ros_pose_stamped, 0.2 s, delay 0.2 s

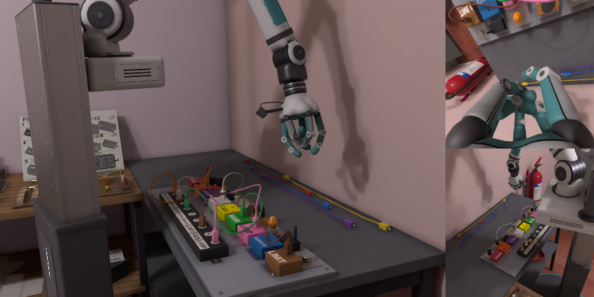R 438 -343 219, -3 -26 -96, 100 7 -5, 20, tips 0 11 131, 19 -6 146, -14 -19 85, -12 16 147, 15 8 111. Base. Camera -326 -1103 445, 54 82 -19, 83 -56 -4
pose: {position: {x: 0.4382, y: -0.3433, z: 0.2194}, orientation: {x: 0.673, y: 0.727, z: -0.109, w: 0.079}}
gripper: {position: 0.0201}
thumb: {thumb_x: 0.0000, thumb_y: 0.0110, thumb_z: 0.1310}
index: {index_x: 0.0189, index_y: -0.0064, index_z: 0.1465}
middle: {middle_x: -0.0136, middle_y: -0.0186, middle_z: 0.0850}
ring: {ring_x: -0.0118, ring_y: 0.0162, ring_z: 0.1466}
little: {little_x: 0.0146, little_y: 0.0079, little_z: 0.1110}
base: {forward: 0.0000, left: 0.0000, turn_left: 0.000}

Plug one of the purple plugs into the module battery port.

pose: {position: {x: 0.4913, y: -0.3398, z: 0.1702}, orientation: {x: 0.571, y: 0.801, z: -0.166, w: 0.059}}
gripper: {position: 0.0237}
thumb: {thumb_x: 0.0000, thumb_y: 0.0182, thumb_z: 0.1225}
index: {index_x: 0.0194, index_y: -0.0058, index_z: 0.1469}
middle: {middle_x: -0.0126, middle_y: -0.0167, middle_z: 0.0927}
ring: {ring_x: -0.0122, ring_y: 0.0168, ring_z: 0.1464}
little: {little_x: 0.0195, little_y: 0.0064, little_z: 0.1025}
base: {forward: -0.0001, left: 0.0000, turn_left: 0.000}
